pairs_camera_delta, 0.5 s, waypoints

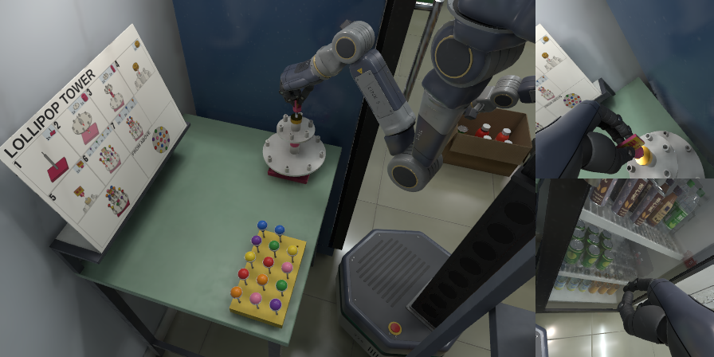R 561 -160 1205, 2 63 77, -65 -58 49, 0, tips 33 78 95, 29 110 122, 6 40 64, -10 37 59, -22 38 55. L 76 -202 945, 4 54 84, 94 26 -21, 0, tips 15 -40 124, 24 -55 125, 6 -55 125, -10 -42 56, -22 -42 51. Base. Camera 1652, -1 -63 -78

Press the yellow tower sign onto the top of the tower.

R: position x=+0 y=+0 z=+0 rotation rx=+0.0 ry=+0.0 rz=+0.0 thumb thumb_x=+0 thumb_y=+0 thumb_z=+0 index index_x=-1 index_y=-1 index_z=+0 middle middle_x=+0 middle_y=+0 middle_z=+0 ring ring_x=+0 ring_y=+0 ring_z=+0 little little_x=+0 little_y=+0 little_z=+0 | L: position x=+0 y=+4 z=+4 rotation rx=+0.3 ry=+0.0 rz=+0.7 thumb thumb_x=+2 thumb_y=-20 thumb_z=-8 index index_x=-2 index_y=+9 index_z=-3 middle middle_x=-1 middle_y=+9 middle_z=-5 ring ring_x=+0 ring_y=+0 ring_z=+0 little little_x=+0 little_y=+0 little_z=+0
